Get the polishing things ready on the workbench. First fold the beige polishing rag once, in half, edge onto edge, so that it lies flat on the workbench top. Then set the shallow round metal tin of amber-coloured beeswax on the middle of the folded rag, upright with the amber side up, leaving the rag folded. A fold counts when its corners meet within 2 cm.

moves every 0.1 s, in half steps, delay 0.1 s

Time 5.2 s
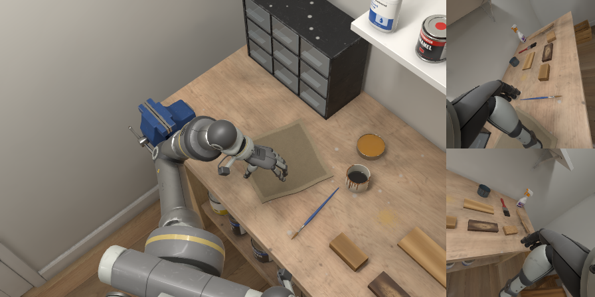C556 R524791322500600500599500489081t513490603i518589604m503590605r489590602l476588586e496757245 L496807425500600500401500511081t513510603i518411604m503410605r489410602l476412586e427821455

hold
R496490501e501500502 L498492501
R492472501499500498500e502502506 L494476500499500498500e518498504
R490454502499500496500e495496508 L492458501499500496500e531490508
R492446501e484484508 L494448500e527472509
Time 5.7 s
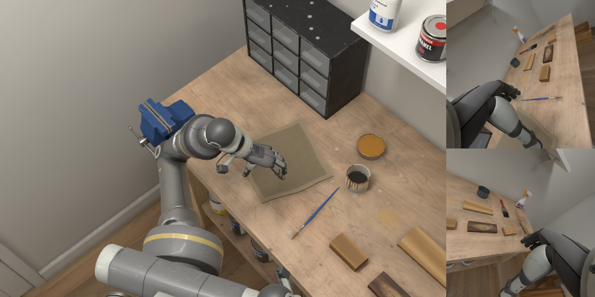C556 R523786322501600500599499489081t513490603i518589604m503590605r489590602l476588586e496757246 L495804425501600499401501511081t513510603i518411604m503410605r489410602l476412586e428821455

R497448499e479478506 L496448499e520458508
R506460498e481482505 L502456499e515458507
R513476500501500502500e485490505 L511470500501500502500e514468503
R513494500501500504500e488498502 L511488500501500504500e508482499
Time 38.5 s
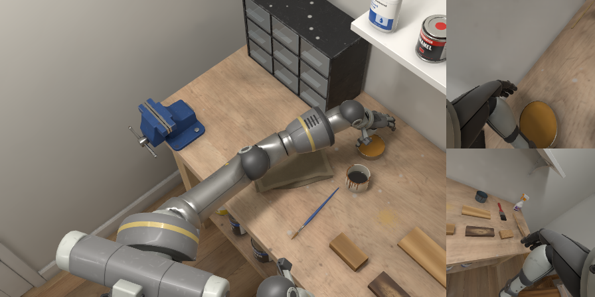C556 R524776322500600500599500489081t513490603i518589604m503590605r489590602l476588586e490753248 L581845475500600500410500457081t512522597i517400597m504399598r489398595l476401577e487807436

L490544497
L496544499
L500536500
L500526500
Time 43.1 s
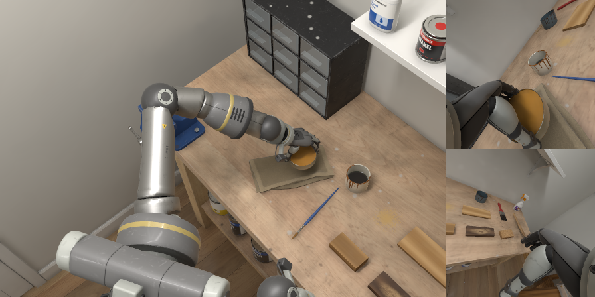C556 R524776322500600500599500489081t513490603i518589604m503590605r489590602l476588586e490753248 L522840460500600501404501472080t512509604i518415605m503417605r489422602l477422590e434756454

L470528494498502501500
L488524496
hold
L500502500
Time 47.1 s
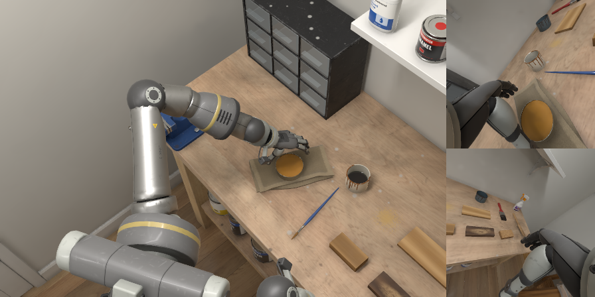C556 R524776322500600500599500489081t513490603i518589604m503590605r489590602l476588586e490753248 L512835457500600500404500473081t513520598i518402599m503401600r490401597l477406581e428746450

L465428457e452448456
L470440464e446472469
L475452471e445496484
L482468479e457506492
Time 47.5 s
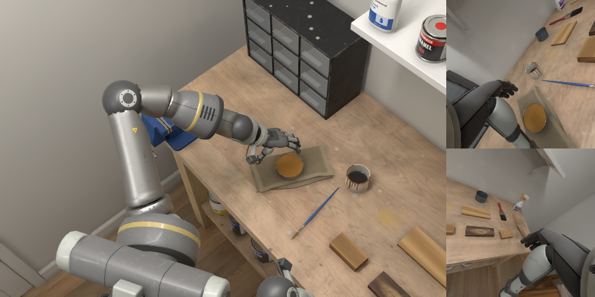C556 R524776322500600500599500489081t513490603i518589604m503590605r489590602l476588586e490753248 L505820448500600500404501473081t513520598i518402599m503401600r490401597l477406581e417735441

L490486491e478506499
hold
hold
hold
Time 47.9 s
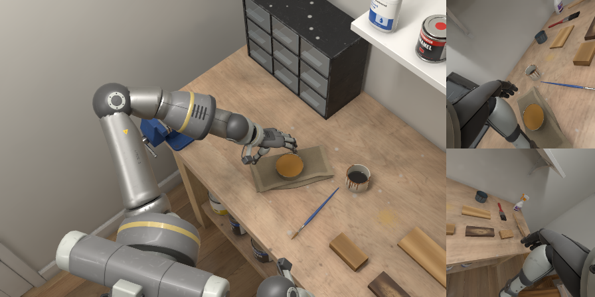C556 R524776322500600500599500489081t513490603i518589604m503590605r489590602l476588586e490753248 L503817446500600500404500474081t513520598i518402599m503401600r490401597l477406581e412736440

hold
hold
hold
hold
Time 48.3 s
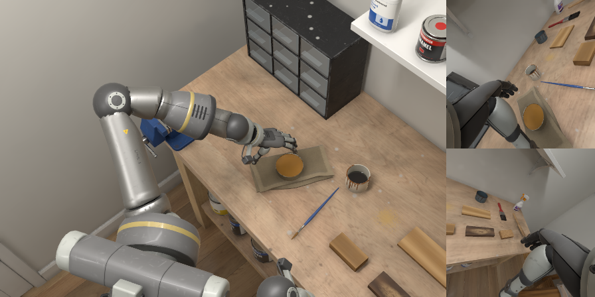C556 R524776322500600500599500489081t513490603i518589604m503590605r489590602l476588586e490753248 L503817446500600500404500473081t513520598i518402599m503401600r490401597l477406581e412736440

hold
hold
hold
hold
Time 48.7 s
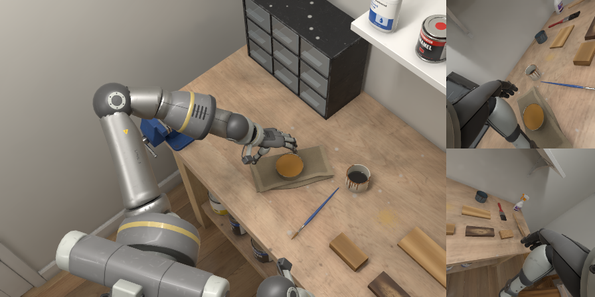C556 R524776322500600500599500489081t513490603i518589604m503590605r489590602l476588586e490753248 L503817446500600500404500473081t513520598i518402599m503401600r490401597l477406581e412736440

done
